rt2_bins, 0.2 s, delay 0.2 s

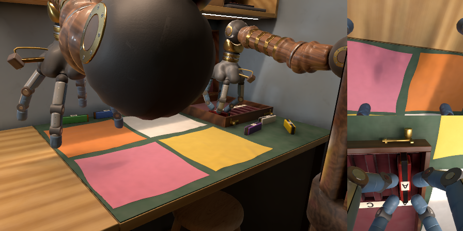R 607 -176 60, 12 9 -99, 57 81 14, 35, tips 0 -28 177, 29 1 178, 1 27 177, -27 -1 177. L 438 386 128, 14 2 -99, 40 91 8, 195, tips 0 110 179, 110 0 179, 0 -110 179, -110 0 179. Base. Camera -223 471 324, 84 -46 -28, -47 -88 3

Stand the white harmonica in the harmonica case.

0 128 128 129 128 128 128 196 128 128 128 129 128 128 128 128 128 128 128 128 128 128 128 128 128 128 0 128 128 128 128 128 128 128 128 128 128 128 128 128 128 128
